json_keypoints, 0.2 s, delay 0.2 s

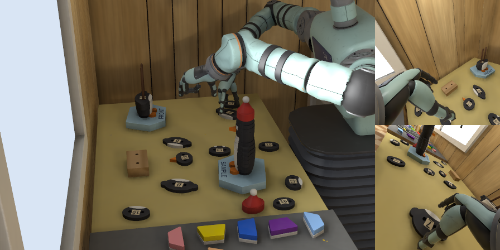R 377 -218 34, -13 13 -98, 70 71 0, 55, tips 13 -7 104, 13 86 105, 5 36 63. L 521 200 272, -6 -50 -87, -99 12 0, 47, tips 13 1 105, 13 -80 106, 5 -37 62. Base. Camera 625 1424 805, -6 -89 -45, -100 8 -2
{"right": {"points": [392.4, -233.1, 152.3, 350.6, -244.8, 34.3, 403.6, -191.3, 34.2], "thumb": [12.8, -7.0, 104.3], "index": [12.7, 85.7, 104.9], "middle": [5.4, 36.3, 62.5]}, "left": {"points": [528.5, 259.2, 375.5, 487.6, 203.8, 271.7, 554.0, 195.4, 271.6], "thumb": [12.6, 1.2, 104.9], "index": [12.6, -80.1, 105.5], "middle": [5.2, -36.6, 62.3]}, "base": [0.0, 0.0, 0.000]}

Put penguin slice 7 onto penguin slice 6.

{"right": {"points": [391.6, -233.2, 148.5, 349.8, -245.3, 30.5, 402.3, -191.5, 30.4], "thumb": [12.8, -6.9, 104.3], "index": [12.7, 85.8, 105.2], "middle": [5.4, 36.3, 62.6]}, "left": {"points": [528.5, 259.2, 375.6, 487.8, 203.8, 271.7, 553.9, 195.5, 271.6], "thumb": [12.6, 0.3, 104.9], "index": [12.7, -79.4, 105.5], "middle": [5.2, -36.3, 61.8]}, "base": [0.0, -0.1, 0.000]}
